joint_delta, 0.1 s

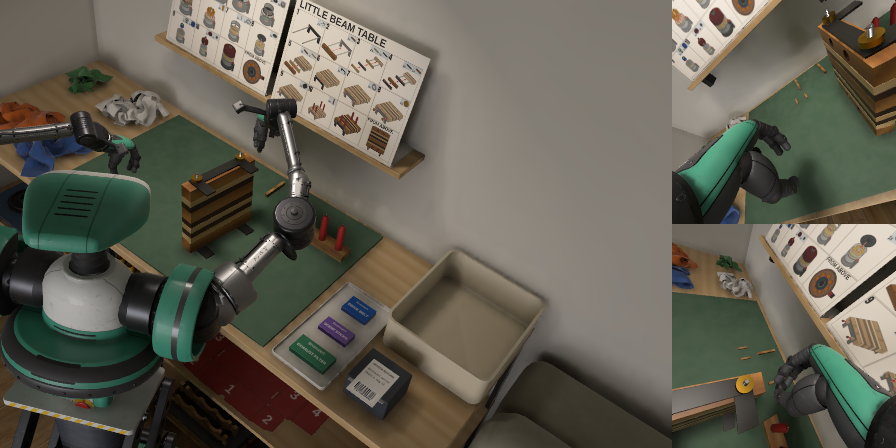R joints 117 34 -91 59 99 -68 11, 685 -179 1109, -4 11 -99, 95 30 -1, 6, tips 15 37 124, 24 56 125, 6 60 125, -10 43 56, -22 42 51. L joints 134 54 -115 111 86 -57 41, 541 151 1031, 1 0 -100, -95 32 0, 39, tips 15 -20 124, 24 -74 126, 6 -74 125, -10 -40 66, -22 -39 59. Torso joints 214. Base. Camera -799 -521 2232, 74 5 -67, 19 -97 14

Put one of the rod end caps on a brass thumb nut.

R520515493574473496590494t500510496i499496498m501494497r500500500l501500500 L500500500500500500500499t500500500i500500500m500500500r500500500l501499500 B500500500
